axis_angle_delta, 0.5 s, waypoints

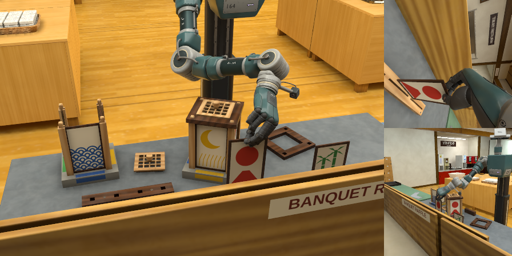R 688 -149 227, 9 -61 -79, 100 4 8, 0, tips 15 38 124, 23 54 125, 6 53 125, -10 41 57, -22 41 52. Base. Camera 1522 -503 800, -83 20 -51, 23 97 0

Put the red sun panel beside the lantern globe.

position: -0.1 -0.1 0.9; rotation: -0.09 -0.95 -0.29 0.2; gripper: 0.0; thumb: 0.1 0.9 -0.3; index: -0.1 -0.4 -0.1; middle: 0.1 -0.4 -0.2; ring: 0.0 0.1 -0.1; little: 0.0 0.0 -0.1
